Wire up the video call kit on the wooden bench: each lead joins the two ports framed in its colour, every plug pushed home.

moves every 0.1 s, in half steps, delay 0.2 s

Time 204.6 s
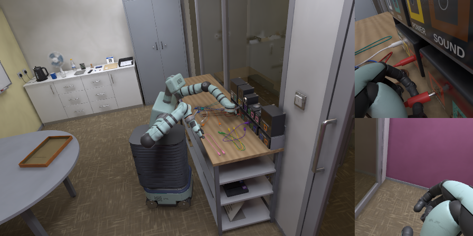C530 R515693525553585500499501400015t514520590i514559592m506536562e430689524 L595748667549587508517500401002t515472590i518454591m505462552e535684694

hold
L501496504t504488494i500512492
Lt505485493i501513491
Lt505483491i502515489
Lt505481489i503517488
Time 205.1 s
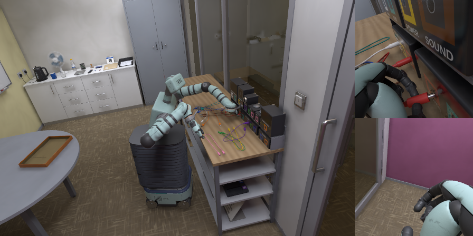C530 R515693525553585500499501400015t514520590i514559592m506536562e430689524 L596748667549587508517500401002t514472590i518454591m505462552e536685694

Lt505479488i504518487
L498498502t505478487i504518486
L494498503
L490496502
L488496500t505481488i504517488
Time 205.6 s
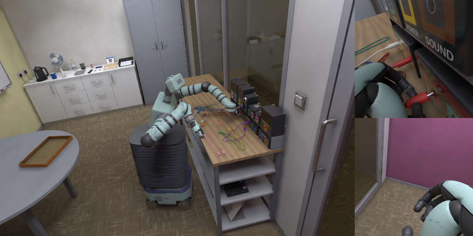C530 R515693525553585500499501400015t514520590i514559592m506536562e430689524 L596748667549587508517500401001t514472590i516454590m505462552e535685694

L488496500t504485492i503513492m500500499
L492496501t503489495i502510495
Lt501490495i502508495
Li502509495
Lt500490495m500500501
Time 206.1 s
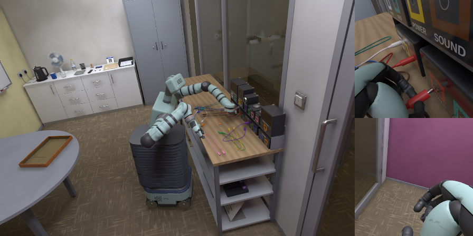C530 R515693525553585500499501400015t514520590i514559592m506536562e430689524 L594748667549587508517500401002t517472590i516454591m505462552e535684695

Li499510493
hold
L499498504
L501502508502498498500
L504502509
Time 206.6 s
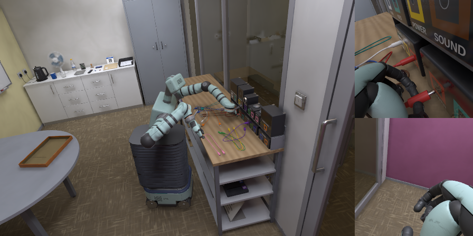C530 R515693525553585500499501400015t514520590i514559592m506536562e430689524 L594748667549587508517500401002t516472590i517453591m505462552e535684695

L503500506
L503496504
L505496503
hold
hold
